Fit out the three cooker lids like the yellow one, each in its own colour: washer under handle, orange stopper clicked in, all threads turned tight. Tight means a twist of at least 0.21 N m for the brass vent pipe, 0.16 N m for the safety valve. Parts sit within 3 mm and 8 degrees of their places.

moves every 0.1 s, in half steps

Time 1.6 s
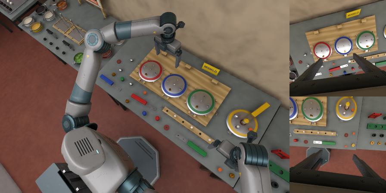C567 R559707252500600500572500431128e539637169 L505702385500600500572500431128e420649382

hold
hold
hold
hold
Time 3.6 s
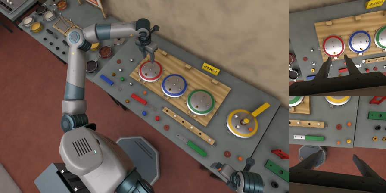C567 R567739231499600501572501431128e544672148 L477721400500600500576500435053e391659395

R520572472498500499460e502546487 L398548553e409536521
R522558501498500499460e511496515 L397548554499494502500e410536516
R523548526498500499460 L396548556500494500500
R527540544498500499467 L404544552500494500500
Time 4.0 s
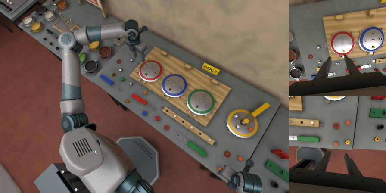C567 R571751230499600500572500431053e545677148 L459730410500600500578500438053e376664398

R534534556 L417538544500494500500
R536530563 L426532538
R538528567 L430530536499496502500
R543534578 L421536542500496503500
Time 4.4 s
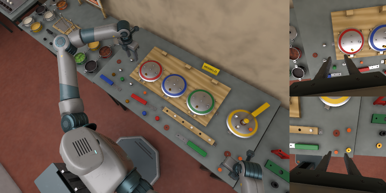C567 R577756239499600499572500431053e551667160 L447735417500600500580500440053e364670399

R552542592 L401546552500494500500e422534496
R556546600 L379558566500492500500e405544491
R550536588 L363564574500492500500e399548486
R535524567 L359568576500492500500e400552482
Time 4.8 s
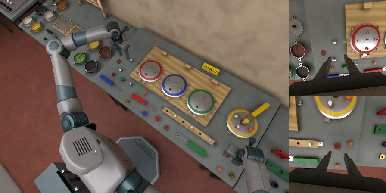C567 R586763254499600499572500431053e558660180 L428745427500600499582500443053e350676398

R524516539 L371568567500492500500
R512514518 L390564554502494501500
R506512505 L419556538502496501500
R504508501 L449552530502496501500
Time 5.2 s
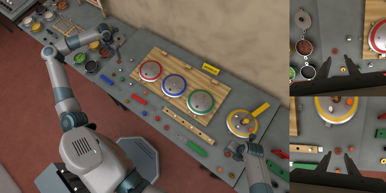C567 R588766258500600500572500431053e560660186 L411755436500600499584500446053e337684395

L479560526
L496566522
L504556515
L504536508
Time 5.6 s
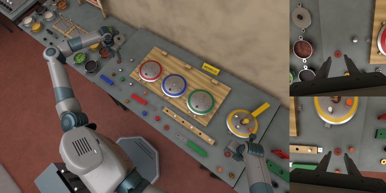C567 R588766258500600500572500431053e560661187 L410765440500600499585500447053e337688396

hold
hold
hold
hold
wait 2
